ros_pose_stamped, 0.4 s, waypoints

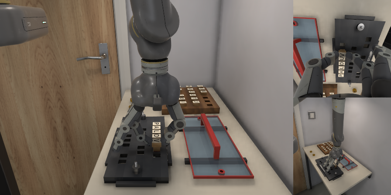R 438 -116 56, 1 4 -100, -98 20 0, 18, tips 0 -21 175, 30 97 176, 0 20 178, -30 101 175. Camera 347 -590 354, 13 92 -36, 99 -16 -4
pose: {position: {x: 0.4377, y: -0.1161, z: 0.0561}, orientation: {x: -0.631, y: 0.776, z: 0.012, w: 0.015}}
gripper: {position: 0.0180}
thumb: {thumb_x: 0.0000, thumb_y: -0.0213, thumb_z: 0.1755}
index: {index_x: 0.0303, index_y: 0.0973, index_z: 0.1757}
middle: {middle_x: 0.0000, middle_y: 0.0199, middle_z: 0.1776}
ring: {ring_x: -0.0303, ring_y: 0.1008, ring_z: 0.1747}

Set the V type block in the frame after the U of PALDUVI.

pose: {position: {x: 0.4379, y: -0.1161, z: 0.0518}, orientation: {x: -0.630, y: 0.776, z: 0.012, w: 0.015}}
gripper: {position: 0.0033}
thumb: {thumb_x: 0.0000, thumb_y: -0.0068, thumb_z: 0.1698}
index: {index_x: 0.0303, index_y: 0.0975, index_z: 0.1757}
middle: {middle_x: 0.0000, middle_y: -0.0026, middle_z: 0.1679}
ring: {ring_x: -0.0303, ring_y: 0.1067, ring_z: 0.1701}
